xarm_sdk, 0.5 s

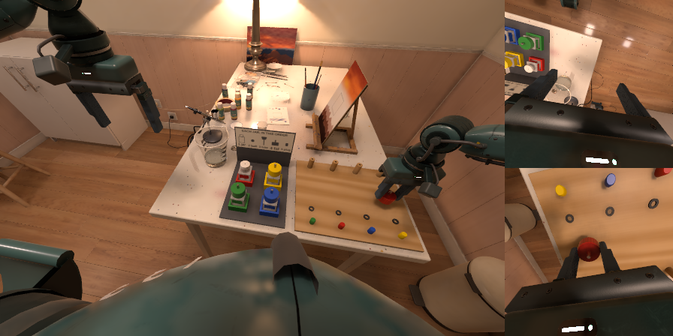R 457 -313 59, 0 0 -100, -5 100 0, 38. L 390 314 270, 0 0 -100, 0 100 0, 110. Base. Camera 107 13 493, 66 11 -74, 16 -99 0
right.set_servo_cartesian([457.1, -312.9, 59.0, -179.8, 0.2, -177.2])
right.set_gripper_position(296)
left.set_servo_cartesian([389.7, 314.0, 270.4, -180.0, 0.0, -179.9])
left.set_gripper_position(850)
base.move(0.0, 0.0, 0.0)

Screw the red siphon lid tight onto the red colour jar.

right.set_servo_cartesian([465.6, -197.7, 102.7, -179.7, 0.2, -163.3])
right.set_gripper_position(261)
base.move(0.0, -0.1, 0.0)
